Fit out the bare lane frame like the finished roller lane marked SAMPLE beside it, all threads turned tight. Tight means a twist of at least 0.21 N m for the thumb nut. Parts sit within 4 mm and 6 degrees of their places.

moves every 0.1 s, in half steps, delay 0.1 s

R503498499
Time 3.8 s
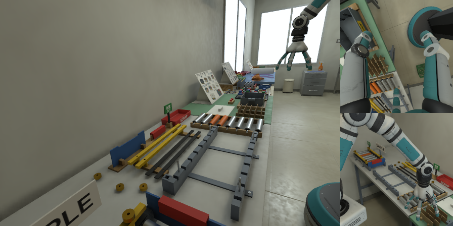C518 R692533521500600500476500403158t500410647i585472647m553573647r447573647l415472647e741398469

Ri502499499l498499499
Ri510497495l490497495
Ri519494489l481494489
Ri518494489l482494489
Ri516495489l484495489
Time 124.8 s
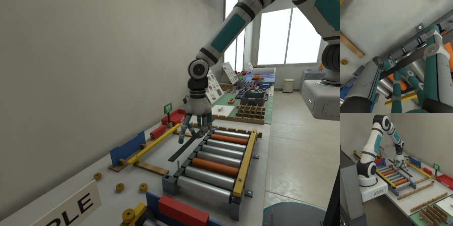C518 R521578403497600495586500448013t500485646i596469642m507512645r493512645l411471645e599448407

R502500501
R501508503r506476485
R500514504
R500514504
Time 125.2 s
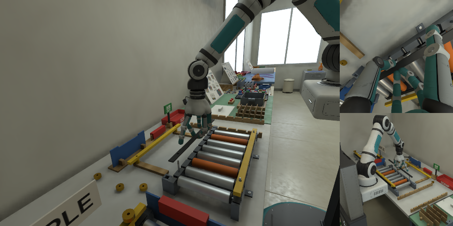C518 R521580403497600495586500448013t500485646i596469642m507512645r493512645l411471645e599448407

R502512501m495478486r505476485
R503508499
R504506500
R506506500
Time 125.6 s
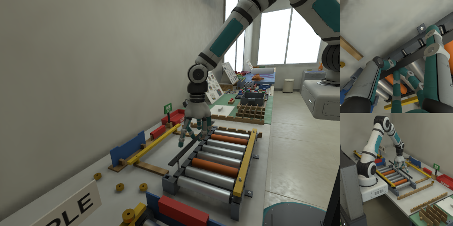C518 R521583403497600495586500448013t500484646i596469642m507512645r493512645l411471645e597450407

R506506500t500529479m496477486r505476485
R504502500
hold
Rm497478487r504476486
hold
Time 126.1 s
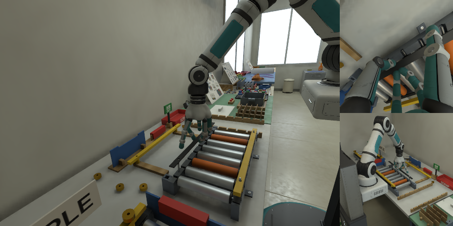C518 R521584403497600495586500448013t500484646i596469642m507512645r493512645l411471645e596450407

hold
R502500501502500501500
R502504501503500499500
R500504500503500499500t500529478m498477487r503476486
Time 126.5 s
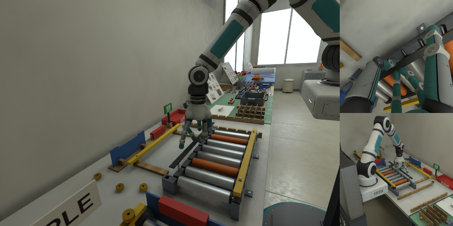C518 R521584403497600496586500448013t500484646i596469642m508512645r493512646l411471645e596450407

R499502502503500499500
R499500502
R499500502503500499500
hold
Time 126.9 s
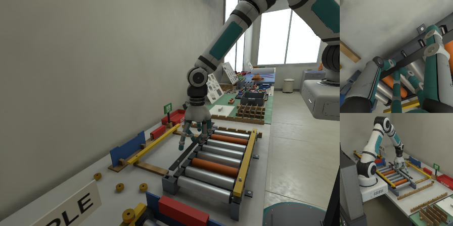C518 R521585403498600498586500448013t500484646i596469642m508512645r493512646l411471645e595451407

Rm499477487r502476486
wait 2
R502500501499500502500
R504502500497500503500
R504504500m500477487r501476486
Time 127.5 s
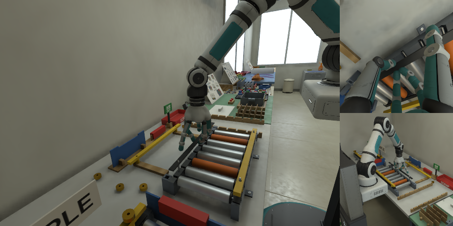C518 R521586403498600498586501448013t500484646i596469642m508512645r493512646l411471645e595452406

R504502500
R501500498
R499500502497500501500
R503500503m500478488r500476487
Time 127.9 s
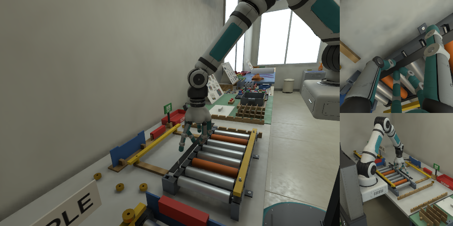C518 R521586403498600497586500448013t500484646i596469642m508511645r493511645l411471645e595452406

R507500503
R505500504
R501500503
hold
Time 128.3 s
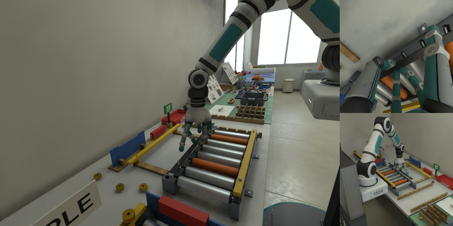C518 R521587403497600496586500448013t500484646i596469642m508511645r492511646l411471645e595452407

R503498499
Rm501477488
hold
hold
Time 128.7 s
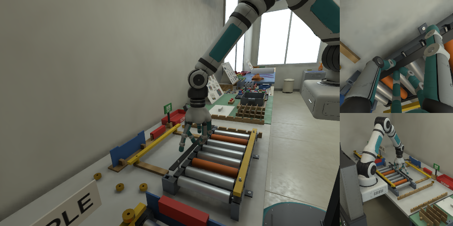C518 R521587403497600496586500448013t500484646i596469642m508511645r492511646l411471645e595452407

R503500499
R503502499502500501500t500530477m502478488r499476487
R502502501503500499500
R499502502
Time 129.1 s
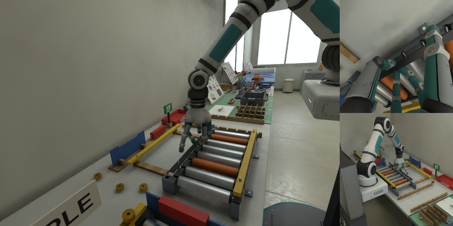C518 R521588403497600497586501448013t500484646i596469642m509511645r492511646l411471645e594452407

R502502501503500499500
R503500497
R503500499
R501502503
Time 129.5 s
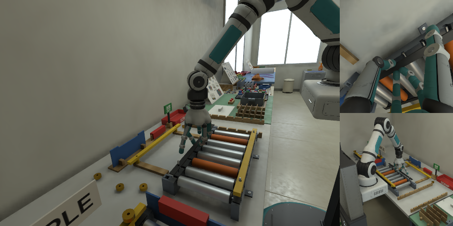C518 R521588403498600498586500448013t500484646i596469642m509511645r492511646l411471645e594453406

R501504503
R504506502
R504510502501500498500
R504514502499500497500m503478489r498475487
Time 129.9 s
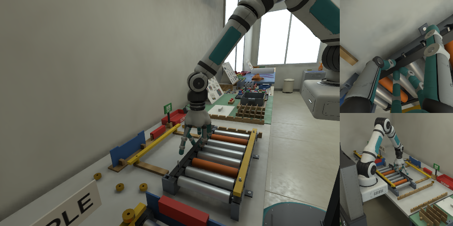C518 R521590403498600498586500448013t500484646i596469642m509511645r492511646l411471645e593454406

R502510501496500494500
R499504502495500491500
R499502502495500491500
R502504501493500491500
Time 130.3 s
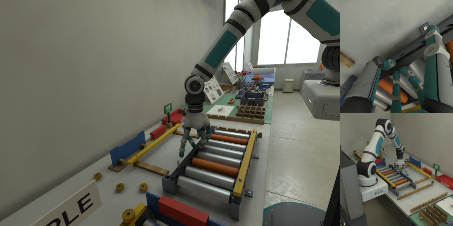C518 R521592403504600496585495448014t500484646i596469642m509511645r492511646l411471645e591456407

R501504503493500491500
R501504503493500491500
R502502501496500494500
R500502500497500497500
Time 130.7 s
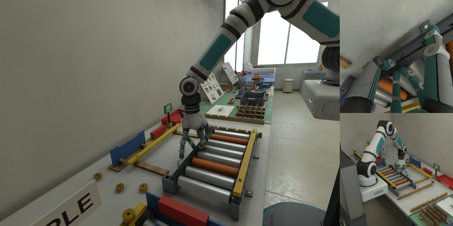C518 R521593403511599491585486449014t500484646i596469642m509511645r492511646l411471645e588460408

R502500501
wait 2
Rt500517490m500489495r499487494
Rt500501500m500499500r500499500
Rt500499500m501500500r499500500
Rm501500500r499500500
Rt500500499m502500499
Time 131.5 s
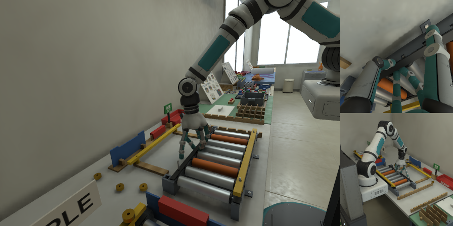C518 R521593403511599490585485449017t500482647i596469642m509513646r492513647l411471645e587461409

Rt500499499i501500499r498501499l498499499
Rt500497500m504502500r496503500
Rt500497500m504503500
Rr495503501
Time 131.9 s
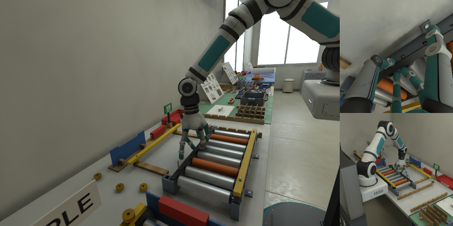C518 R521594403511599490585485449020t500480646i597469642m510514645r491515645l410471644e587461409

Rt500500499m504502501
R500488504t500501500
R495468511m504502502r496502501
R485458531502500501500i502499499m502501501l497499499
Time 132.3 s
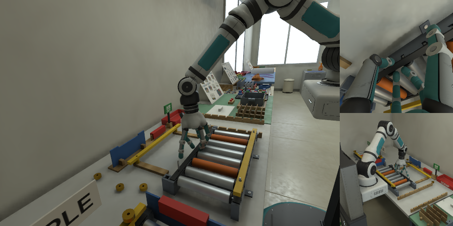C518 R520592404512599490585485449025t500479646i597469641m513516645r487516646l409470644e588460409

R468466560505500504500t500499500i508497494m499501500r500501500l488496493
R455480581504498506500i511496492m499501500l484495490
R450488588504498506500i510496492m499501501l485495490
R450490588506500507500t500499501i508497493l490497492
